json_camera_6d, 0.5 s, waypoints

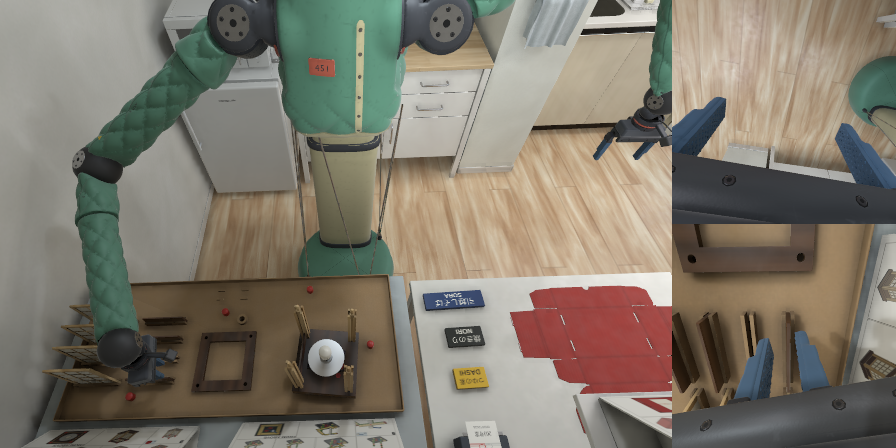R -481 396 996, 2 57 82, 24 80 -56, 24. L 865 -211 1126, 3 57 82, -100 0 4, 110. Base. Camera 1146, -3 -57 -82
{"right": {"position": [-0.481, 0.396, 0.996], "rotation": [0.971, -0.206, 0.117, 0.236, 0.796, -0.558], "gripper": 0.024}, "left": {"position": [0.865, -0.211, 1.126], "rotation": [-0.018, 0.821, -0.570, -0.999, 0.002, 0.036], "gripper": 0.110}, "base": [0.000, 0.000, 0.000]}

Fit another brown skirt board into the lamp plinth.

{"right": {"position": [-0.545, 0.424, 1.023], "rotation": [0.999, -0.038, -0.008, 0.026, 0.818, -0.575], "gripper": 0.024}, "left": {"position": [0.865, -0.211, 1.126], "rotation": [-0.018, 0.821, -0.570, -0.999, 0.003, 0.037], "gripper": 0.110}, "base": [0.000, 0.000, 0.000]}
